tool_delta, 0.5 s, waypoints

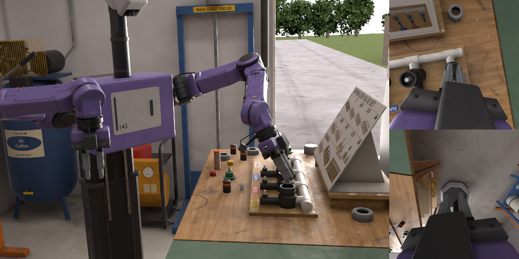R -280 367 1082, 0 100 0, -98 0 -18, 23. L 265 445 1239, 44 87 -24, -48 0 -87, 10. Base. Camera 553, -1 23 97, 100 4 0

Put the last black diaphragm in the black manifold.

R500500500500500500500 L494499511499500500490 B500500500
